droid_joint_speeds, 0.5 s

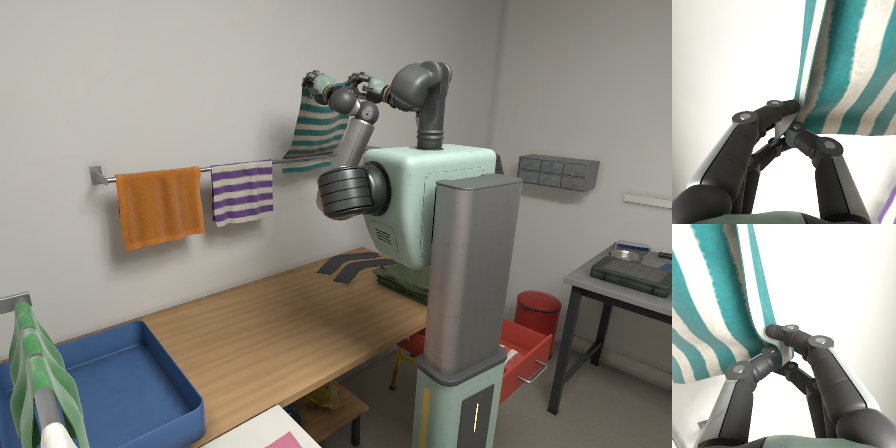R joints 67 24 -5 117 -60 -49 81, 639 -159 1601, 90 36 26, -24 -10 97, 0, tips 0 0 143, 23 -10 142, 0 13 150, -23 -12 139. L joints 67 -22 -32 114 85 -56 -68, 606 34 1597, 97 -4 26, 26 -1 -97, 0, tips 0 0 142, 23 8 143, 0 -12 150, -23 11 140. Torso joints 825. Base. Camera -687 726 1550, 81 -50 -30, -52 -85 1

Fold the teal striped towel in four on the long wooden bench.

[-0.01, 0.00, 0.01, 0.01, 0.00, 0.00, 0.00, 1.00, 0.000, 0.000, 0.000, 0.000, 0.000, 0.000, 0.000, 0.000, 0.000, 0.000, 0.000, 0.000, -0.01, 0.00, -0.01, 0.01, 0.00, 0.01, 0.00, 1.00, 0.000, 0.000, 0.000, 0.000, 0.000, 0.000, 0.000, 0.000, 0.000, 0.000, 0.000, 0.000, 0.092, 0.000, 0.000, 0.000]
